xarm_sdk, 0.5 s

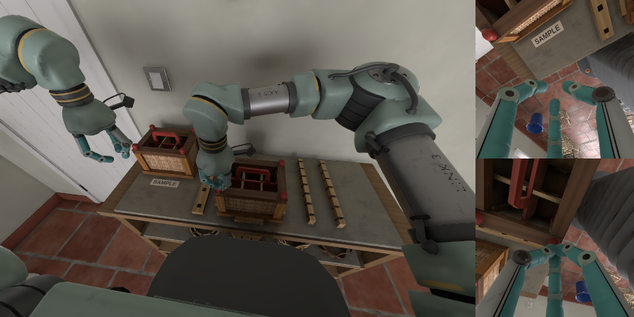R 362 100 186, 1 0 -100, -99 17 0, 0, tips 0 -5 146, 4 4 146, -6 3 146. L 372 384 265, 0 0 -100, 0 -100 0, 26, tips 0 21 147, 18 -11 147, -18 -10 147. Base. Camera 102 12 568, 69 9 -72, 13 -99 0
right.set_servo_cartesian([362.4, 100.2, 186.3, -179.7, 0.3, -99.8])
right.set_gripper_position(0)
right.move_thumb(0.0, -4.5, 146.2)
right.move_index(4.4, 4.2, 146.4)
right.move_middle(-5.5, 3.5, 145.5)
left.set_servo_cartesian([371.7, 383.8, 264.5, -179.8, 0.1, 0.2])
left.set_gripper_position(155)
left.move_thumb(0.0, 21.2, 146.7)
left.move_index(17.9, -10.5, 146.7)
left.move_middle(-18.1, -10.3, 146.6)
base.move(0.0, 0.0, 0.0)

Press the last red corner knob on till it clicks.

right.set_servo_cartesian([363.3, 101.3, 184.0, -180.1, 0.0, -99.7])
right.set_gripper_position(291)
right.move_thumb(0.0, 26.2, 122.6)
right.move_index(-32.0, -18.2, 107.7)
right.move_middle(29.1, -16.3, 110.6)
left.set_servo_cartesian([373.1, 384.7, 263.9, -179.9, 0.2, 0.2])
left.set_gripper_position(156)
left.move_thumb(0.0, 21.4, 146.7)
left.move_index(18.3, -11.0, 146.5)
left.move_middle(-18.0, -10.5, 146.6)
base.move(0.1, 0.1, 0.0)
